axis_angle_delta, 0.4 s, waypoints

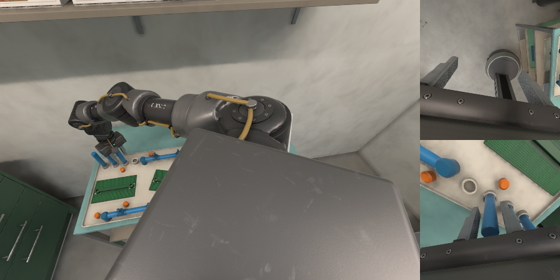R 646 -350 76, 0 0 -100, 25 97 0, 38. L 529 332 391, 0 0 -100, 0 -100 0, 110. Base. Head -70 51. Camera 77 -71 761, 22 -59 -78, -94 -34 0

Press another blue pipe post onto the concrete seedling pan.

right position: 0.0 0.0 0.0; gripper: 0.0
left position: 0.0 0.0 0.0
base: 0.0 0.0 0.0
head: 0.1 0.0
